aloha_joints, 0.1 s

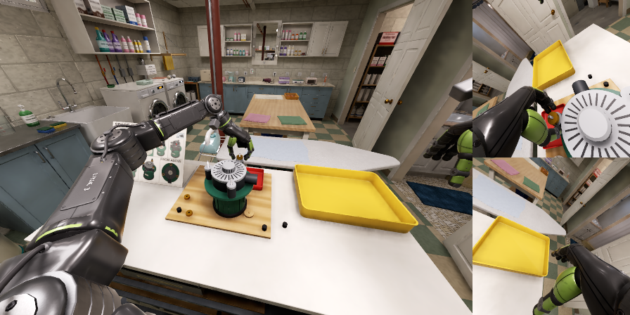R joints 119 43 -93 84 -96 81 -138, 578 -238 1209, -1 0 -100, 100 -4 -1, 96, tips 15 -12 123, 21 106 124, 4 106 125, -13 107 122, -28 104 102. L joints 99 49 -88 67 116 -73 -43, 581 279 1078, -1 2 -100, -50 87 2, 33, tips 15 -23 124, 23 -71 125, 7 -70 125, -10 -40 66, -21 -39 60. Torso joints 433. Base. Camera 103 43 1422, 74 39 -55, 47 -88 0
[1.724, 0.853, -1.539, 1.171, 2.022, -1.275, -0.752, 0.34, 0.015, -0.023, 0.124, 0.023, -0.071, 0.125, 0.007, -0.070, 0.125, -0.010, -0.040, 0.066, -0.021, -0.039, 0.060, 2.071, 0.759, -1.630, 1.458, -1.674, 1.420, -2.401, 1.00, 0.015, -0.012, 0.123, 0.021, 0.106, 0.124, 0.004, 0.106, 0.125, -0.013, 0.107, 0.122, -0.028, 0.104, 0.102, 0.433, 0.000, 0.000, 0.000]

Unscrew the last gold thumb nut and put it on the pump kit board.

[1.684, 0.717, -1.465, 0.894, 2.118, -1.534, -1.190, 0.18, 0.015, -0.035, 0.124, 0.023, -0.061, 0.125, 0.007, -0.059, 0.125, -0.010, -0.040, 0.066, -0.021, -0.039, 0.059, 2.072, 0.760, -1.630, 1.460, -1.673, 1.420, -2.400, 1.00, 0.015, -0.012, 0.123, 0.021, 0.106, 0.124, 0.004, 0.106, 0.125, -0.013, 0.107, 0.122, -0.028, 0.104, 0.102, 0.433, 0.000, 0.000, 0.000]
